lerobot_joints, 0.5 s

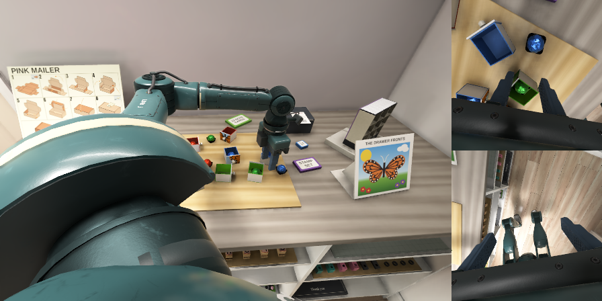R joints 127 31 -97 98 -57 98 -113, 403 -106 351, 0 0 -100, 0 -100 0, 110. L joints 73 69 -81 100 83 -85 12, 442 376 72, 0 0 -100, -31 -95 0, 43. Torso joints 368. Base. Head 57 40. Camera 76 71 505, 42 64 -65, 84 -55 0
{"right_j1.pos": 126.6, "right_j2.pos": 31.0, "right_j3.pos": -96.6, "right_j4.pos": 97.6, "right_j5.pos": -57.3, "right_j6.pos": 98.2, "right_j7.pos": -112.7, "right_grip.pos": 100, "left_j1.pos": 73.4, "left_j2.pos": 69.1, "left_j3.pos": -80.6, "left_j4.pos": 100.0, "left_j5.pos": 83.2, "left_j6.pos": -84.9, "left_j7.pos": 12.3, "left_grip.pos": 39, "t1.pos": 367.6, "forward.pos": 0.0, "left.pos": 0.0, "turn_left.pos": 0.0, "pan.pos": 56.6, "tilt.pos": 40.4}

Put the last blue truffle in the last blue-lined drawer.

{"right_j1.pos": 126.6, "right_j2.pos": 31.0, "right_j3.pos": -96.6, "right_j4.pos": 97.6, "right_j5.pos": -57.3, "right_j6.pos": 98.2, "right_j7.pos": -112.8, "right_grip.pos": 100, "left_j1.pos": 73.6, "left_j2.pos": 66.7, "left_j3.pos": -80.2, "left_j4.pos": 97.3, "left_j5.pos": 83.0, "left_j6.pos": -85.5, "left_j7.pos": -9.4, "left_grip.pos": 39, "t1.pos": 367.6, "forward.pos": 0.0, "left.pos": -0.1, "turn_left.pos": 0.0, "pan.pos": 56.6, "tilt.pos": 40.4}
